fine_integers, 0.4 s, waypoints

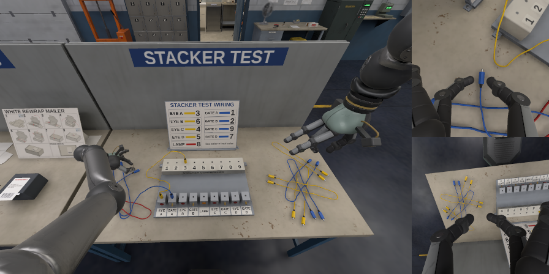R 443 -346 436, 0 0 -100, 0 100 0, 23, tips 0 -21 145, 23 103 129, 0 19 146, -23 103 129. L 639 408 61, 29 -48 -83, -84 -55 2, 23, tips 0 21 145, 23 -103 129, 0 -19 146, -23 -103 129. Base. Head 0 45. Camera 137 -1 793, 70 0 -71, 0 -100 0
44262,-34575,43642,-1,-31394,-16,2277,0,-2116,14480,2303,10264,12894,0,1930,14636,-2303,10264,12894,63864,40763,6073,24192,-12974,7262,2259,0,2091,14482,2303,-10252,12887,0,-1938,14643,-2303,-10311,12857,0,0,0,-4,7862

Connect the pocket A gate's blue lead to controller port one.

44227,-34586,43653,-1,-31398,-30,2294,0,-2085,14424,2303,10293,12868,0,1960,14629,-2303,10293,12868,63288,40449,1288,24085,-13056,7200,2226,0,2023,14518,2303,-10257,12880,0,-1887,14649,-2303,-10359,12893,-6,-11,-3,-1,7865
